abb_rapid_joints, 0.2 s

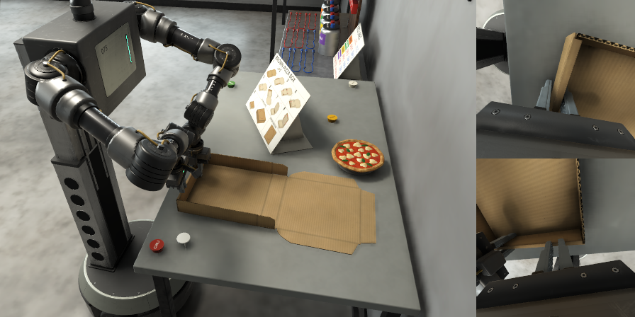R joints 74 25 -113 121 -55 -28 -3, 347 -104 75, 1 25 -97, 0 -97 -25, 12. L joints 74 1 -122 102 -61 -23 100, 346 48 15, 0 0 -100, 100 -1 0, 17. Torso joints 847. Base. Camera 781 -1054 1022, -18 76 -62, 97 23 0
T_ROB_R: MoveAbsJ [73.8,24.8,-112.7,121.1,-55.5,-28.3,-2.6], vmax, fine, tool0;
T_ROB_R: g_MoveTo 11.9;
T_ROB_L: MoveAbsJ [73.7,0.9,-122.4,102.4,-61.0,-22.5,99.7], vmax, fine, tool0;
T_ROB_L: g_MoveTo 16.9;
Set_torso [846.8];
Set_base [0.0,0.0,0.0];

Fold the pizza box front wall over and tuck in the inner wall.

T_ROB_R: MoveAbsJ [72.8,25.0,-112.8,120.0,-54.5,-28.3,-4.2], vmax, fine, tool0;
T_ROB_R: g_MoveTo 12.8;
T_ROB_L: MoveAbsJ [73.9,1.1,-122.2,102.6,-61.1,-22.4,99.8], vmax, fine, tool0;
T_ROB_L: g_MoveTo 32.3;
Set_torso [845.7];
Set_base [-0.1,0.0,0.0];
